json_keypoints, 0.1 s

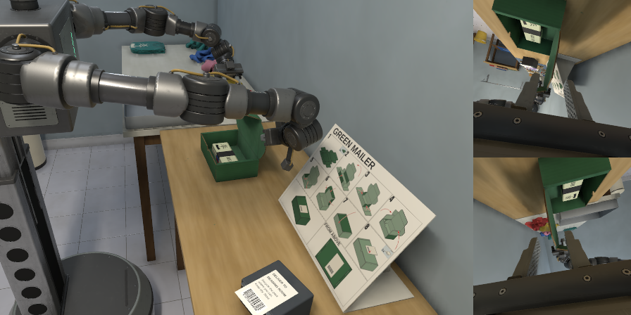R 683 -165 1002, -5 86 -51, -100 -6 0, 39. L 668 228 1001, 3 -87 -50, 100 5 -2, 39. Base. Camera 297 -1086 1529, 25 82 -52, 96 -26 5
{"right": {"points": [688.9, -268.2, 1062.3, 711.8, -163.1, 1001.4, 653.2, -166.6, 1001.7]}, "left": {"points": [663.9, 331.4, 1061.1, 696.9, 228.9, 1000.6, 638.2, 226.2, 1001.7]}, "base": [0.0, 0.0, 0.000]}

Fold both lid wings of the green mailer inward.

{"right": {"points": [689.8, -268.5, 1061.8, 714.1, -163.2, 1001.9, 655.4, -165.7, 1002.6]}, "left": {"points": [663.4, 331.1, 1061.6, 696.4, 228.6, 1001.1, 637.7, 225.9, 1002.2]}}
